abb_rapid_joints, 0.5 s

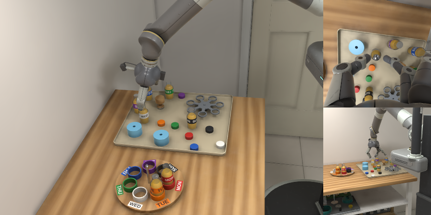R joints -4 52 -16 83 6 37 74, 760 -101 107, 24 -9 -97, -18 -98 5, 34, tips 0 -30 175, 30 125 157, 0 28 178, -30 124 157. Torso joints 881. Camera 649 1055 864, 3 -82 -57, -100 2 -8
MoveAbsJ [-3.7,52.4,-15.9,82.8,6.3,37.3,73.7], vmax, fine, tool0;
g_MoveTo 34.2;
Set_thumb [0.0,-29.9,175.1];
Set_index [30.3,124.6,157.1];
Set_middle [0.0,27.5,177.7];
Set_ring [-30.3,124.1,156.8];
Set_torso [881.5];

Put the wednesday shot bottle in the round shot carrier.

MoveAbsJ [-3.3,54.0,-15.4,82.6,7.2,35.4,73.9], vmax, fine, tool0;
g_MoveTo 18.3;
Set_thumb [0.0,-22.5,175.9];
Set_index [30.3,124.9,156.9];
Set_middle [0.0,18.0,178.5];
Set_ring [-30.3,123.7,157.0];
